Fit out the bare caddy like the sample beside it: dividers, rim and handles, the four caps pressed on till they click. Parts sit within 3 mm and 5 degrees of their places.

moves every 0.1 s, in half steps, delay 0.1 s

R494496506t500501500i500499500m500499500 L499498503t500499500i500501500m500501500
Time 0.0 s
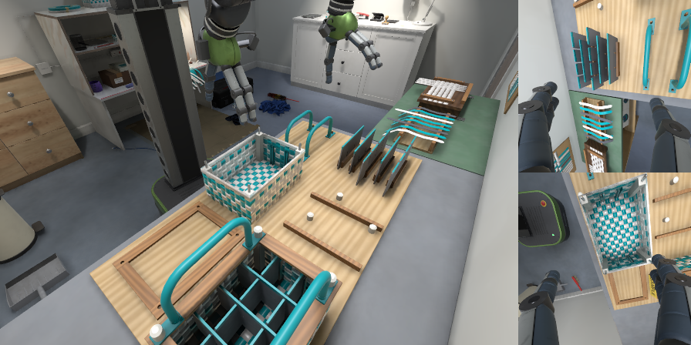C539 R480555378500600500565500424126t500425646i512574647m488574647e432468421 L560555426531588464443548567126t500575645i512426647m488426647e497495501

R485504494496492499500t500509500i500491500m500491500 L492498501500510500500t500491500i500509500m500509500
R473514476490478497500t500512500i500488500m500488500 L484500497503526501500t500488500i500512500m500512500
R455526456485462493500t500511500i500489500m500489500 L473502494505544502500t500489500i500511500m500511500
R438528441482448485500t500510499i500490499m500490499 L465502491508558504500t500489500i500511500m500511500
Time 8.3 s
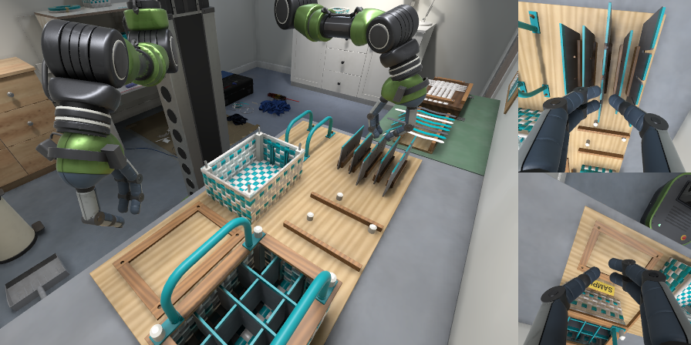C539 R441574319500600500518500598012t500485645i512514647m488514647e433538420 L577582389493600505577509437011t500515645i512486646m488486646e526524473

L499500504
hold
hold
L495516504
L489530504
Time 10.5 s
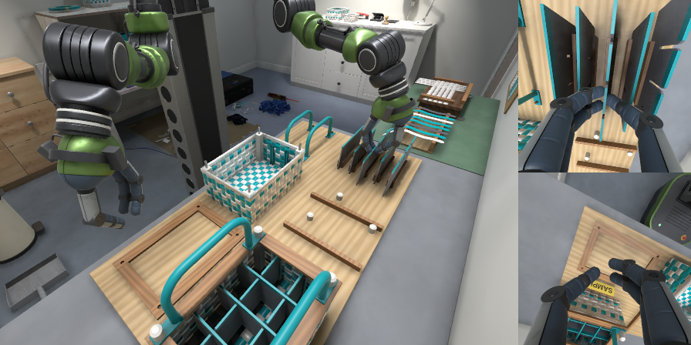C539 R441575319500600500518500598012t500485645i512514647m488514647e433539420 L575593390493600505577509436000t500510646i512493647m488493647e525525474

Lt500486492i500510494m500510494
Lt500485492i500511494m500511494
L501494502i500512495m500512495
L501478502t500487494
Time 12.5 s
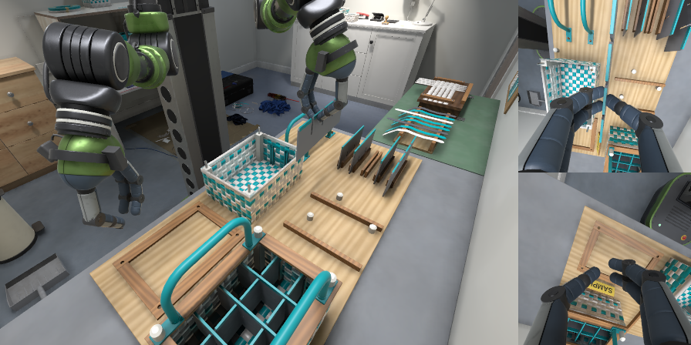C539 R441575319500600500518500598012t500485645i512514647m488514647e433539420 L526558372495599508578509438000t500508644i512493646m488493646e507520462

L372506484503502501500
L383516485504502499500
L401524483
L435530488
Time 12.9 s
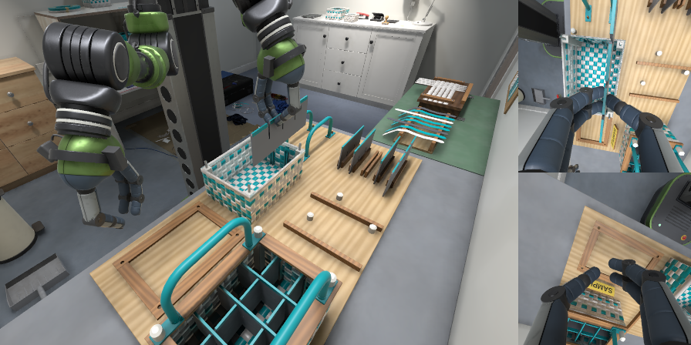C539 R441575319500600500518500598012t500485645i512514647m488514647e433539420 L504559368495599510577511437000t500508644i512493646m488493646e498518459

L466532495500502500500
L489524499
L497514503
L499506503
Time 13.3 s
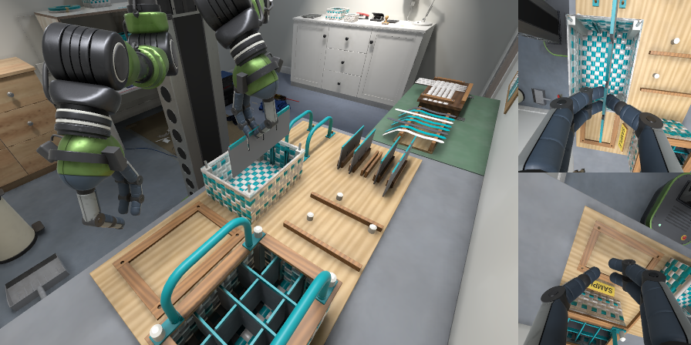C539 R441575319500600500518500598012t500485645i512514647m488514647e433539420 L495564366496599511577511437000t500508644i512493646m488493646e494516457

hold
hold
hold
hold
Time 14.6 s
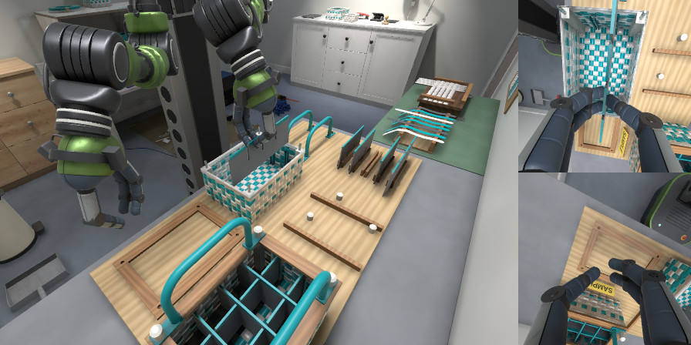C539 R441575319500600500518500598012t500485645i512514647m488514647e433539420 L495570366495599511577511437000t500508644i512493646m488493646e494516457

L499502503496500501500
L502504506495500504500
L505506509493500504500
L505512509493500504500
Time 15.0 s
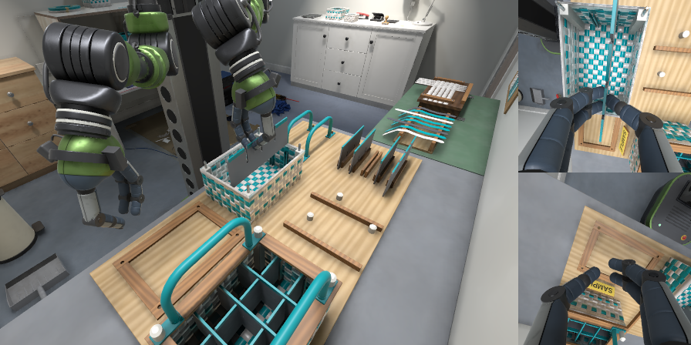C539 R441575319500600500518500598012t500485645i512514647m488514647e433539420 L494571365494599509576510436000t500508644i512493646m488493646e494517458

L504516507495500504500
L502526506
L501532504
L501542504
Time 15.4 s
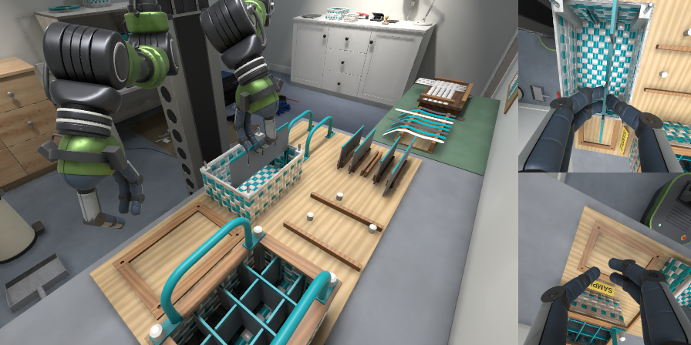C539 R441575319500600500518500598012t500485645i512514647m488514647e433539420 L495575366492599507576510436000t500508644i512493646m488493646e495519460

L501548504
L502556506
L499558504
L499554504
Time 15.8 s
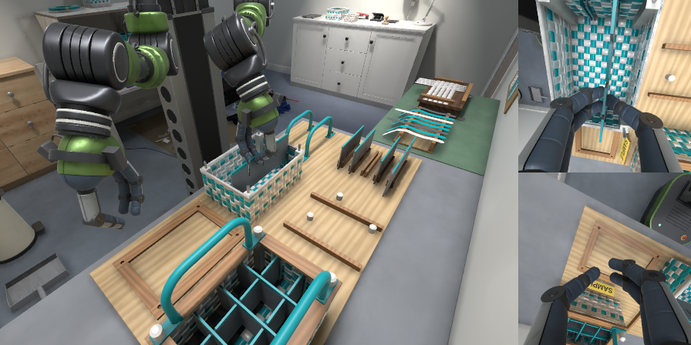C539 R441575319500600500518500598012t500485645i512514647m488514647e433539420 L495584366492599507576511436000t500508644i512493646m488493646e495518459

L499546503
L501532502
L501518502
hold
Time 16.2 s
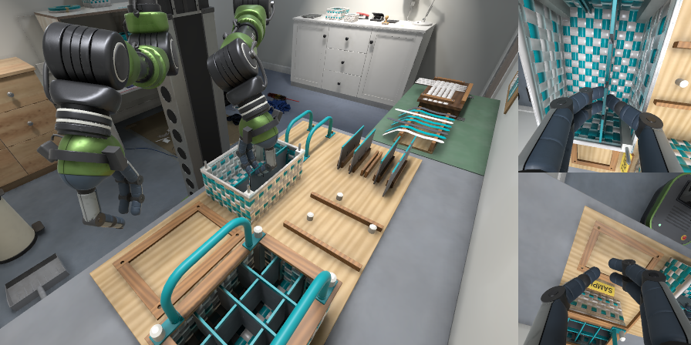C539 R441575319500600500518500598012t500485645i512514647m488514647e433539420 L495592366492599507576511436000t500508644i512493646m488493646e495517458

L499500504
L499500504
hold
hold
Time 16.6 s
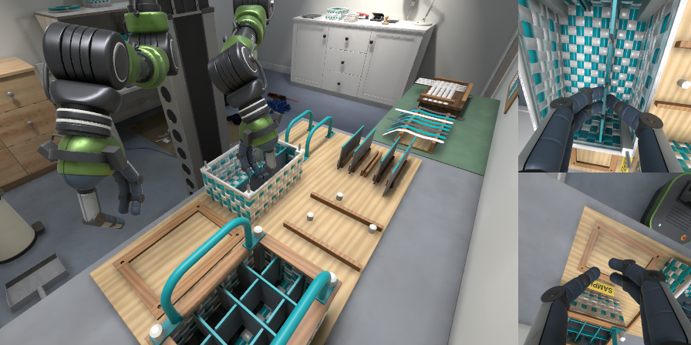C539 R441575319500600500518500598012t500485645i512514647m488514647e433539420 L495592366492599507576510436000t500509645i512493646m488493646e495517458

hold
Lt500491496i500509496m500509496
Lt500497499i500503499m500503499
Lt500501500i500499500m500499500
Lt500502500i500498500m500498500
Lt500503500i500497500m500497500
Lt500504500i500496500m500496500
hold
Lt500502500i500496500m500496500
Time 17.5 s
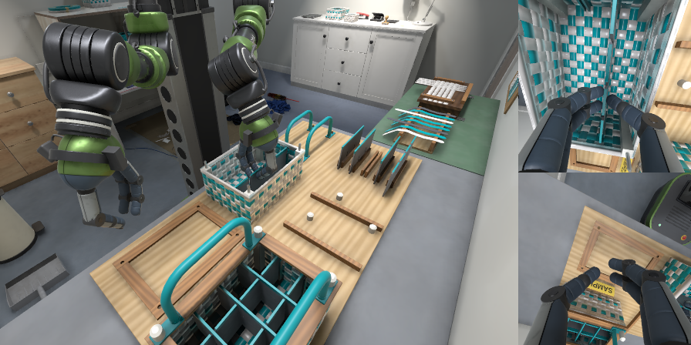C539 R441575319500600500518500598012t500485645i512514647m488514647e433539420 L495593366492599507576510436004t500512645i512490646m488490646e495517458

Lt500501500
Lt500501500
L501492502
L501474502
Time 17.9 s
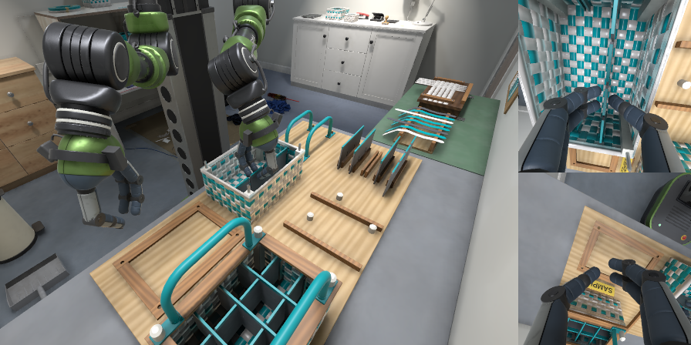C539 R441575319500600500518500598012t500485645i512514647m488514647e433539420 L495593366492599507576510436010t500514645i512487646m488487646e495517458

L506454504
L528440507t500501501
L556438510
L587446513
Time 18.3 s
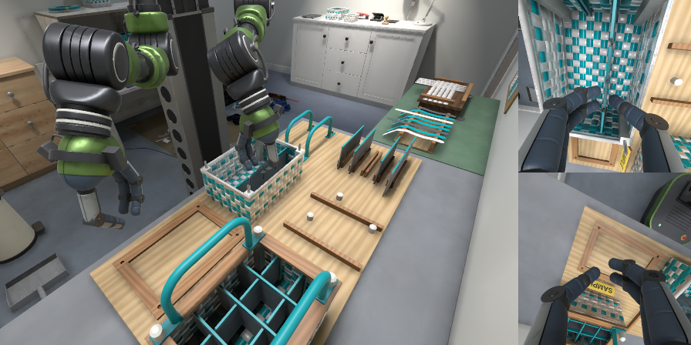C539 R441575319500600500518500598012t500485645i512514647m488514647e433539420 L496587366492599507576510436011t500515645i512486646m488486646e495519460

L607456516
L621468520
L623474519
L624480523
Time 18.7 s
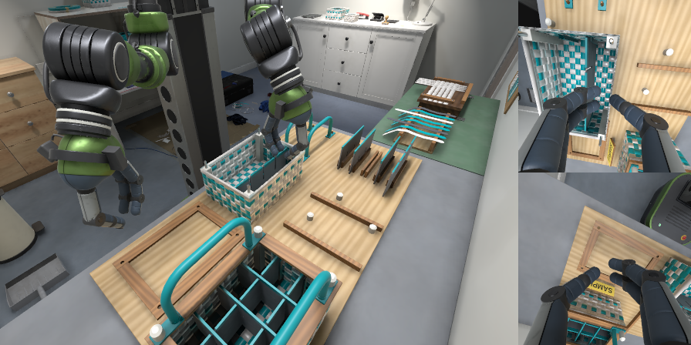C539 R441575319500600500518500598012t500485645i512514647m488514647e433539420 L517578369492599507576510436012t500515646i512486646m488486646e505522464

L624484523
L625488525500500500500
L625490527
L626492529
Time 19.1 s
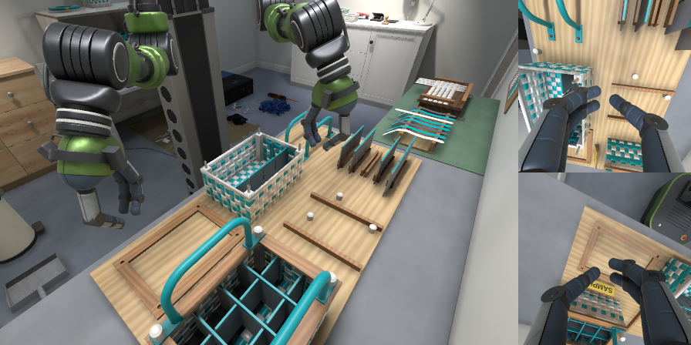C539 R441575319500600500518500598012t500485645i512514647m488514647e433539420 L536576372492599507576511436012t500515646i512486646m488486646e511522465

L626494529
L624498529
L623500532499500498500
L622504535
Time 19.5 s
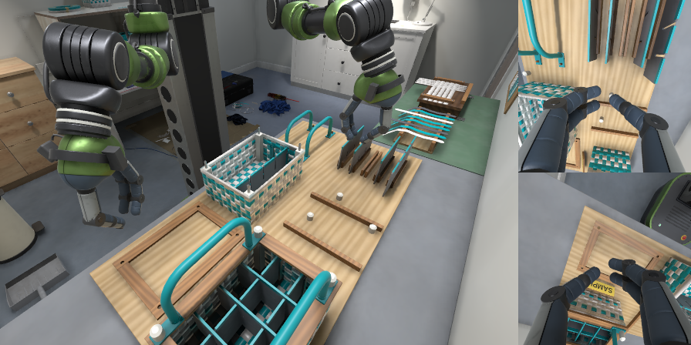C539 R441575319500600500518500598012t500485645i512514647m488514647e433539420 L561575378491599507576511436012t500515646i512486646m488486646e522521466

L622504536
L622510536497500497500
L619514538
L602522533
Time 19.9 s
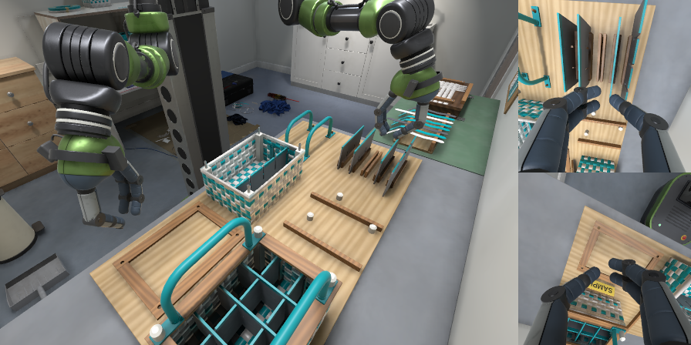C539 R441575319500600500518500598012t500485645i512514647m488514647e433539420 L580576383492599507576510436012t500515646i512486646m488486646e530519467

L582526529
L549532519
L523532511499498498500
L504526505
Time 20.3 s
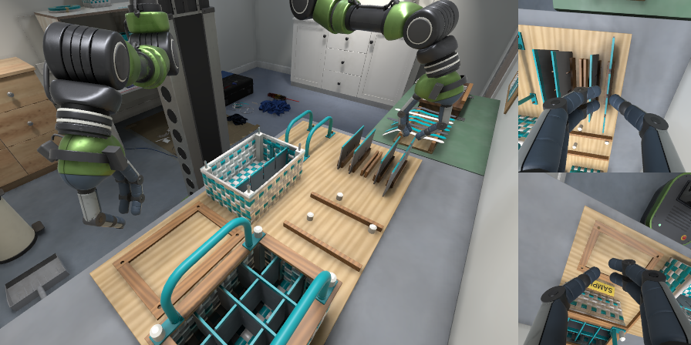C539 R441575319500600500518500598012t500485645i512514647m488514647e433539420 L596581388493600506576509436012t500515646i512486646m488486646e537515467

L499514503
L498506501
L499502503
hold
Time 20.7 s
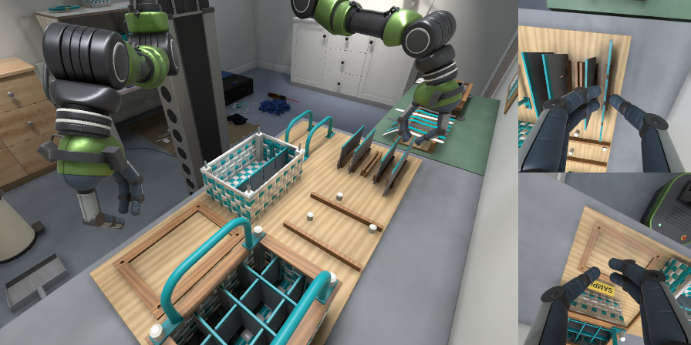C539 R441575319500600500518500598012t500485645i512514647m488514647e433539420 L596585388493600506577509437012t500515646i512486646m488486646e538515466

hold
L497518503
L497538503
L497548503
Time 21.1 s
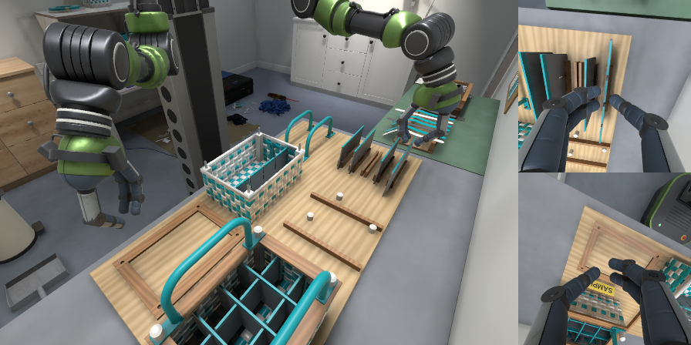C539 R441575319500600500518500598012t500485645i512514647m488514647e433539420 L596586388493600506577509437012t500515646i512486646m488486646e538515466

L499540504
L499526504
hold
hold
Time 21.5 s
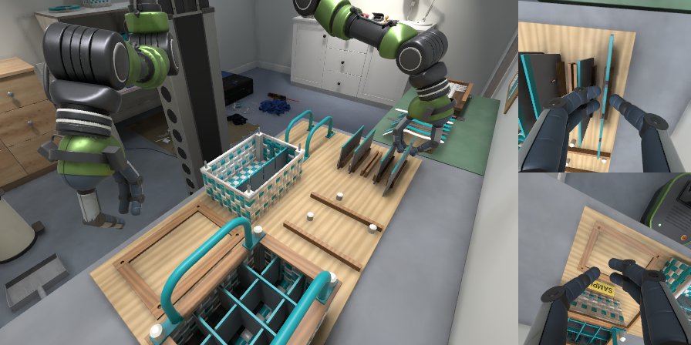C539 R441575319500600500518500598012t500485645i512514647m488514647e433539420 L596593388493600506577509437012t500515646i512486646m488486646e539513465

hold
Lt500495500i500504500m500504500
Lt500494500i500505500
Lt500494500m500505500
Lt500494500i500505500m500505500
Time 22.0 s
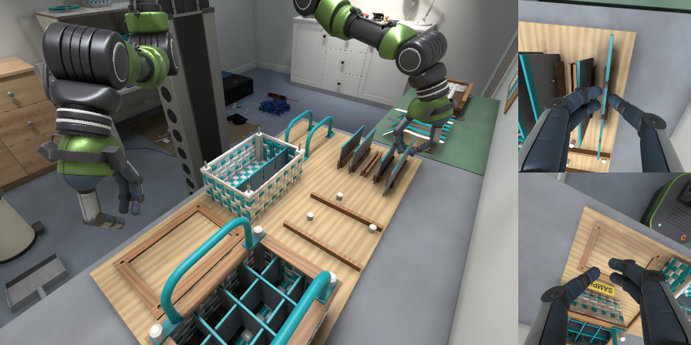C539 R441575319500600500518500598012t500485645i512514647m488514647e433539420 L596593388493600506577509437004t500511646i512490647m488489646e539513465

L499494503t500495500i500505500m500505500
L499478503t500499499i500505500m500502500
L499460503t500493497i500504498m500504498
L497440503t500487493i500508495m500508495
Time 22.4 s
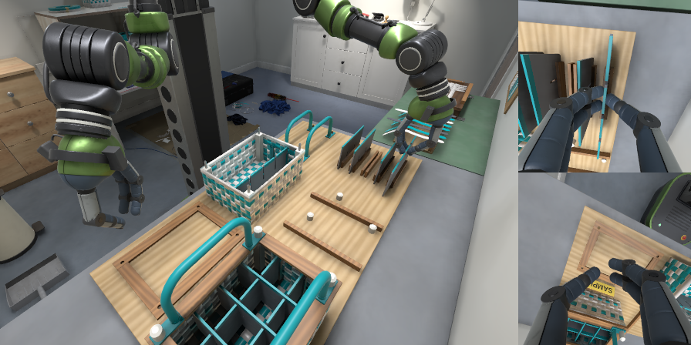C539 R441575319500600500518500598012t500485645i512514647m488514647e433539420 L596592388493600506577509437000t500509647i512492647m488492647e538513465

L492426503t500482491i500511494m500512494
L478408497t500484491
L461396490i500512495
L433402485502500499500t500485493
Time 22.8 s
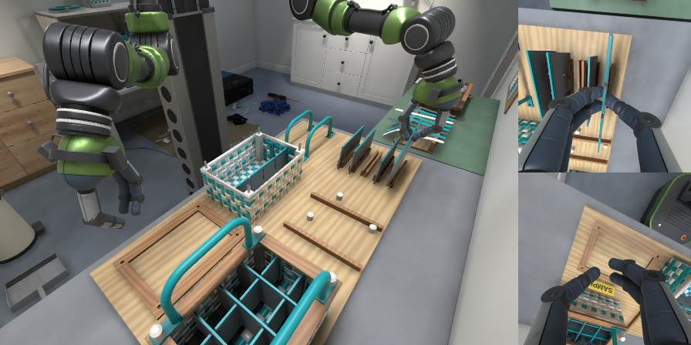C539 R441575319500600500518500598012t500485645i512514647m488514647e433539420 L595580388494600505577508437000t500507645i512492646m488492646e536516467

L411416482
L390438482
L380454488502500499500
L375466492
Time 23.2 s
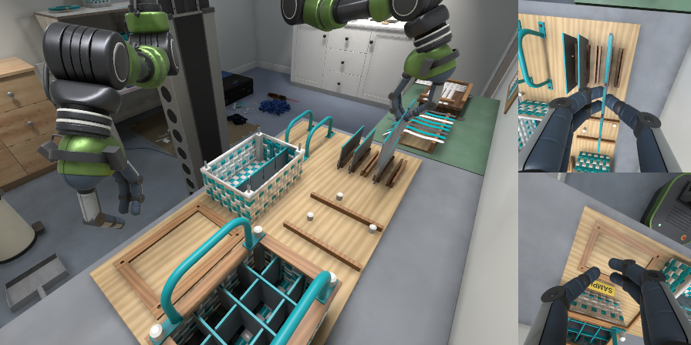C539 R441575319500600500518500598012t500485645i512514647m488514647e433539420 L581565384494600506577508437000t500507645i512492646m488492646e529519468

L372474497
L372478502503500501500
L373482505
L372486508503502501500
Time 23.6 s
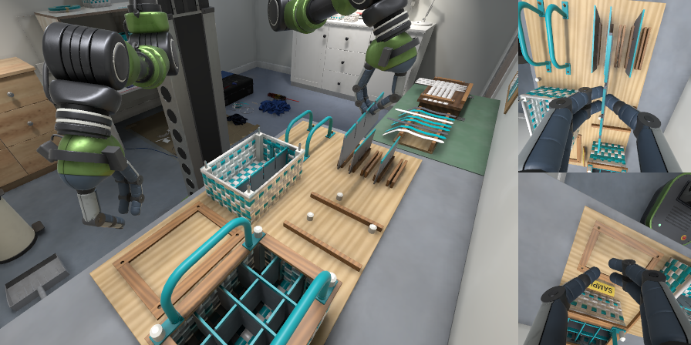C539 R441575319500600500518500598012t500485645i512514647m488514647e433539420 L556560383495600507577508437000t500507645i512492646m488492646e517524470

L372488508502502499500
L370490510
L370490510502500499500
L370494510504500501500
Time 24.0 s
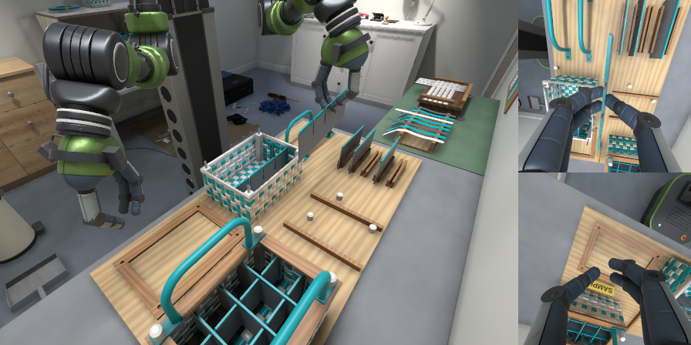C539 R441575319500600500518500598012t500485645i512514647m488514647e433539420 L533558384496600508577508436000t500507645i512492646m488492646e507527472

L372498508
L371502506
L373508505503500501500
L384516501504500499500
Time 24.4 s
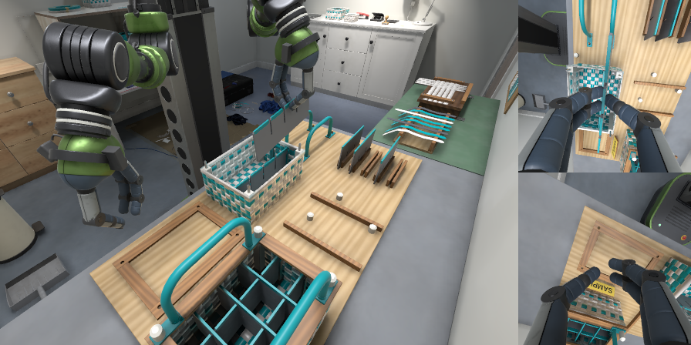C539 R441575319500600500518500598012t500485645i512514647m488514647e433539420 L513558384496599510577509437000t500507645i512492646m488492646e501528472

L403522499
L436528499
L466530499501500502500
L488524502t500486493i500513494m500513494
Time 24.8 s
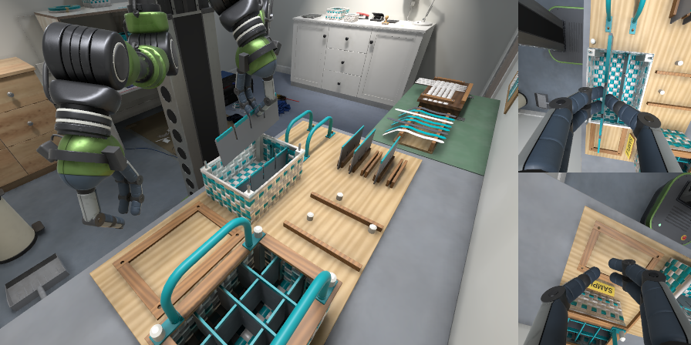C539 R441575319500600500518500598012t500485645i512514647m488514647e433539420 L494562384497599512577510437000t500507645i512492646m488492646e494527472

L497514503
L499506503
hold
hold
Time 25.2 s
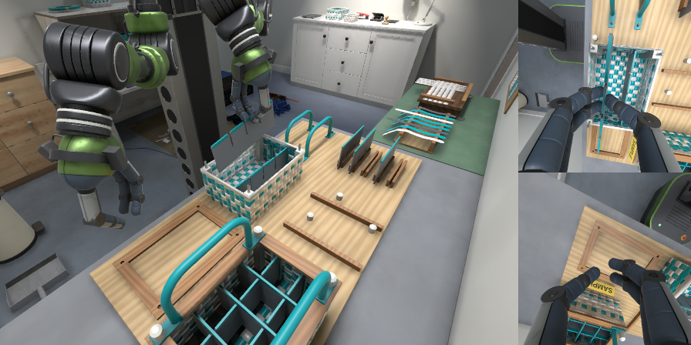C539 R441575319500600500518500598012t500485645i512514647m488514647e433539420 L493565384496599512577511437000t500507645i512492646m488492646e494527472

hold
hold
L503500503487500506500
L505502502479498512500
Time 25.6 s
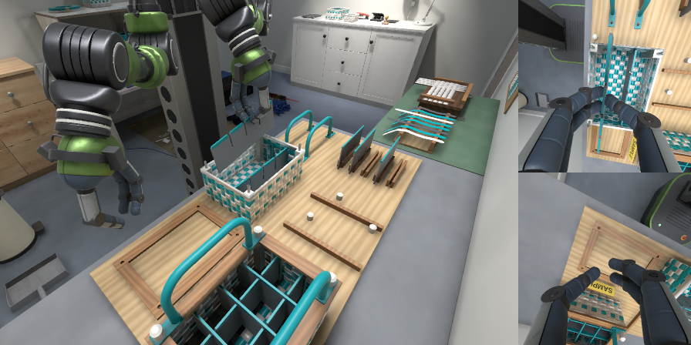C539 R441575319500600500518500598012t500485645i512514647m488514647e433539420 L493565383495599510576510436000t500507645i512492646m488492646e494527473

L506502504480498511500
L503504503
L501512504
L498520501
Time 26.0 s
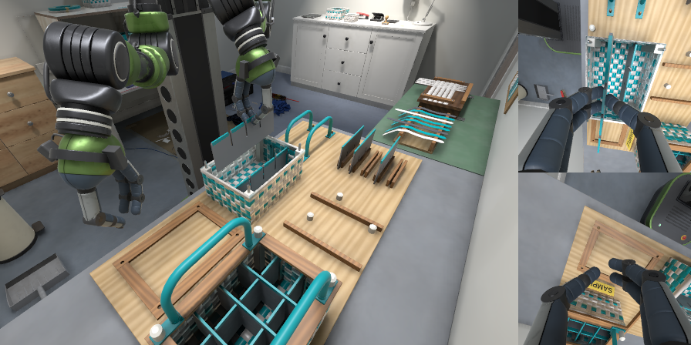C539 R441575319500600500518500598012t500485645i512514647m488514647e433539420 L494566383490600502577509436000t500507645i512492646m488492646e496530477

L496520499
L496516499
L495508498
L495504498
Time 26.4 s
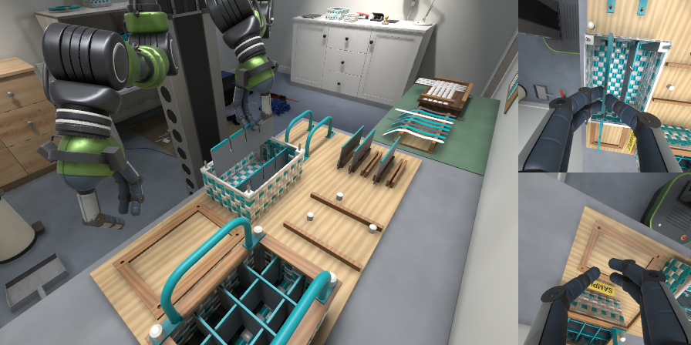C539 R441575319500600500518500598012t500485645i512514647m488514647e433539420 L493569383490600502577509436000t500507645i512492646m488492646e496530477

L497502497498500501500
L498504501497500503500
L502508506493500504500
L505512509493500504500
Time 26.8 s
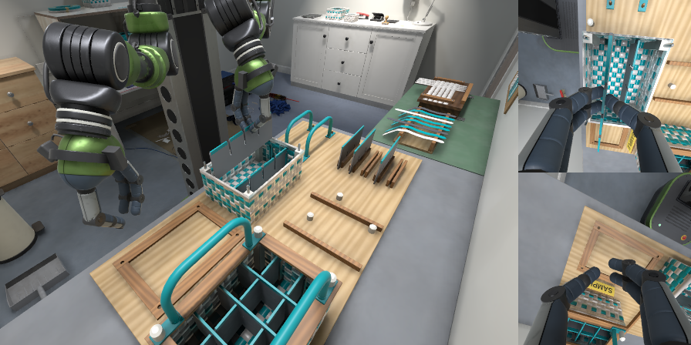C539 R441575319500600500518500598012t500485645i512514647m488514647e433539420 L493570382489599501576509436000t500507645i512492646m488492646e495530477

L505514509493500504500
L503520508495500504500
L502526506
L501534504
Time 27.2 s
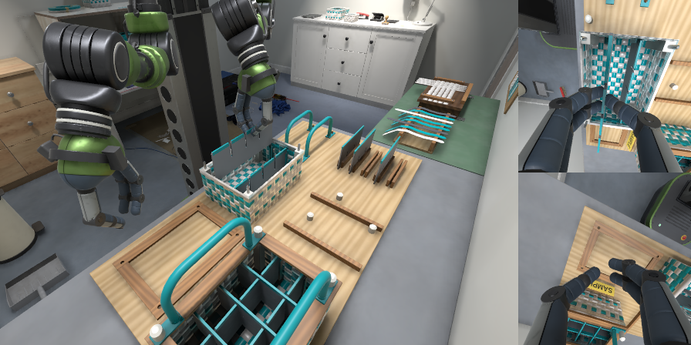C539 R441575319500600500518500598012t500485645i512514647m488514647e433539420 L493574383487599497576508436000t500507645i512492646m488492646e497532481

L501542504
L501550504
L499556504
L499558504
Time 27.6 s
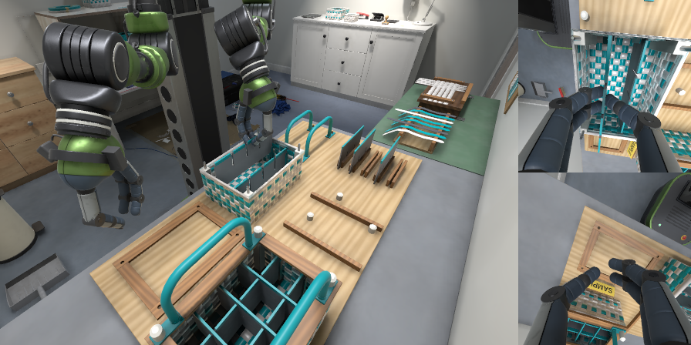C539 R441575319500600500518500598012t500485645i512514647m488514647e433539420 L493581383487599497576508436000t500507645i512492646m488492646e497532482

L499554504
L501548504
L501532502
L501518502
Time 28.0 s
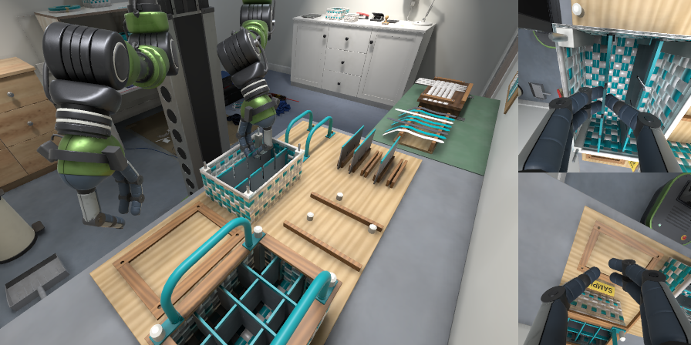C539 R441575319500600500518500598012t500485645i512514647m488514647e433539420 L494591383487599497576508436000t500507645i512492646m488492646e497532482

L499506503
hold
hold
Lt500493497i500507497m500507497
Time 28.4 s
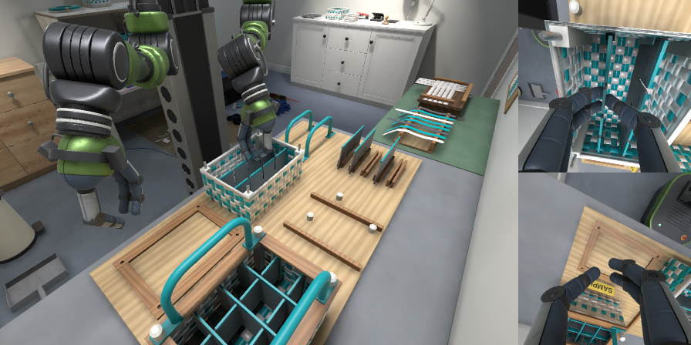C539 R441575319500600500518500598012t500485645i512514647m488514647e433539420 L493593383487599497576508436000t500507645i512492646m488492646e497532482

Lt500499500i500501500m500501500
Lt500502500i500498500m500498500
Lt500503500i500497500m500497500
Lt500504500i500496500m500496500
Lt500506500i500495500m500495500
L501498502i500497500m500497500
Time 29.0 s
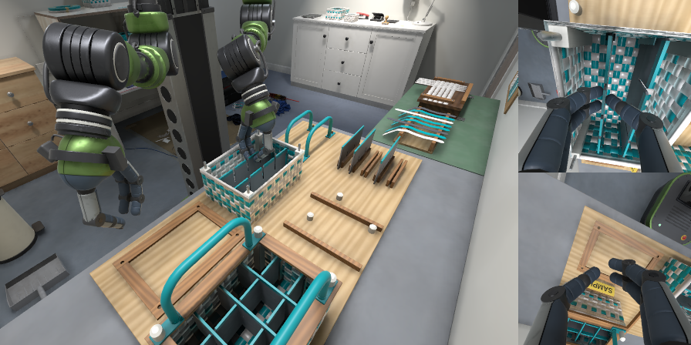C539 R441575319500600500518500598012t500485645i512514647m488514647e433539420 L493593383487599497576508436003t500510645i512489646m488489646e497532482

Li500498500
hold
hold
R510498511500498500500
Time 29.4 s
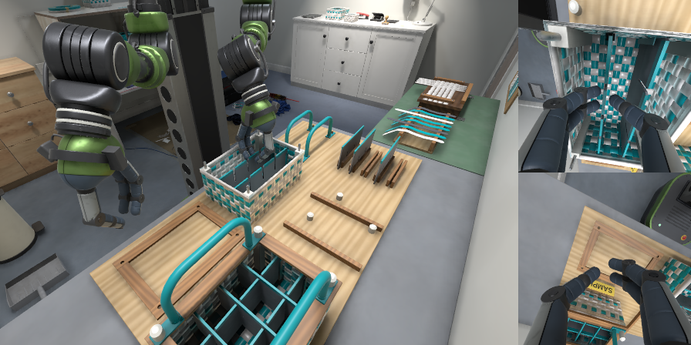C539 R441575319500600500518500598012t500485645i512514647m488514647e433539420 L494593383487599497576508436011t500515645i512486647m488486646e497532482

R529496524500492500500
R557494542501486497500 L499484503
R581492557501480497500 L499462504
R595492569501478497500 L510438516500498500500
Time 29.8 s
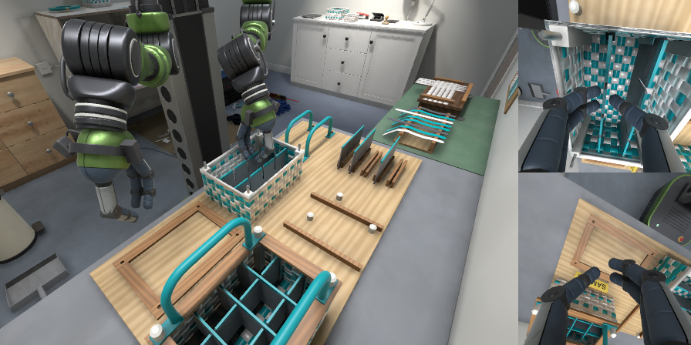C539 R447574323500600501512499599012t500485645i512514647m488514647e433539422 L493592383487599497576508436011t500515645i512486647m488486646e497532482

R604490575501476497500 L527424535500492500500
R606492576503474497500 L548426560501486497500
R606492576502474495500 L563440580503480497500
R606494576503474497500 L574456593502476495500
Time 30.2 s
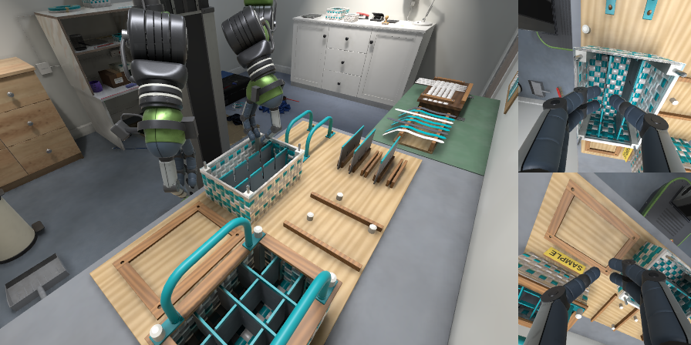C539 R465573336501600502497498600012t500485645i512514647m488514647e432540429 L499579390488599496580508440011t500515645i512486647m488486646e498534487

R606494576503474497500 L578470600502474495500
R606494576503474497500 L581478601502474495500
R606494574502474495500 L582486603502474495500
R606494574503474497500 L584490603502474495500
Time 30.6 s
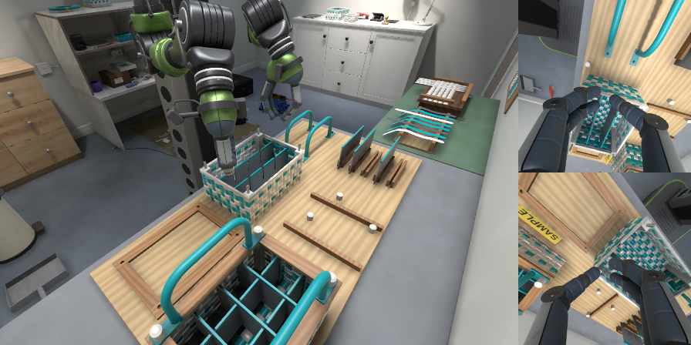C539 R484572349502600503481497598012t500485645i512514647m488514647e432540432 L513574407491599495588506453011t500515645i512486647m488486646e501538500

R606496574503474497500 L584494603504474494500
R608496575503474497500 L581496601504474494500
R608498575505474496500 L581498601504474494500
R606498576505474496500 L581500601502474495500
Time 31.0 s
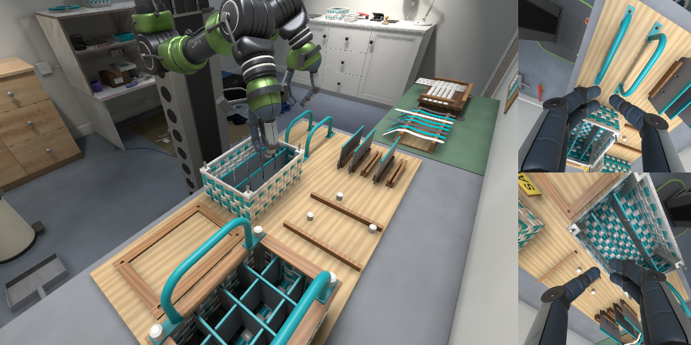C539 R503572362503600505466496594012t500485645i512514647m488514647e433540431 L528573425494600496595504468011t500515645i512486647m488486646e502540513

R606498574503474497500 L582502603502474495500
R606500574503474497500 L581504601505474496500
R606500574504474499500 L581506601505474496500
R606502574506474498500 L580506599505474496500
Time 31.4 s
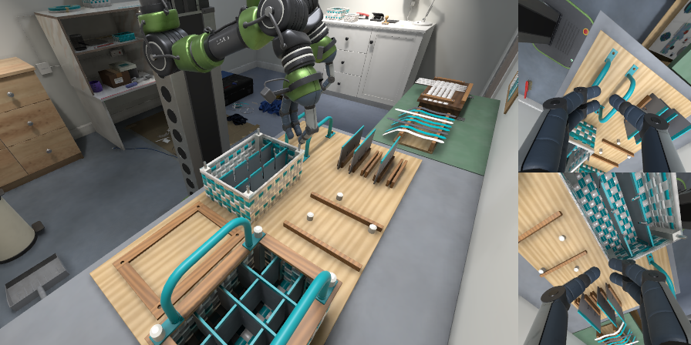C539 R522572375503600508451495587012t500485645i512514647m488514647e439539429 L542573443497600497599503484011t500515645i512486647m488486646e499540525

R606502574504474499500 L580508597504474494500
R606506574503474497500 L570506586504476494500
R606508574503474497500 L556508572503482497500
R603512573503474497500 L538504548503488497500
